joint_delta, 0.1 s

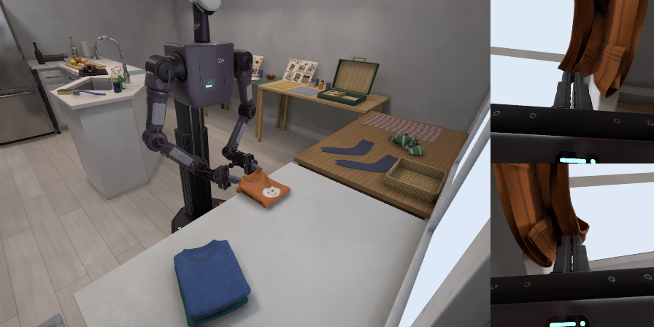R joints -2 19 -80 66 80 22 -49, 375 -69 44, 96 22 17, -18 0 98, 2. L joints -5 19 -76 66 78 24 -49, 372 76 41, 96 -20 17, 17 0 -98, 4. Torso joints 795. Base. Camera 1042 -715 691, -60 61 -51, 70 71 2

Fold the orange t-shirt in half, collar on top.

R481431572386527614553499 L487426570380534618560502 B500500500
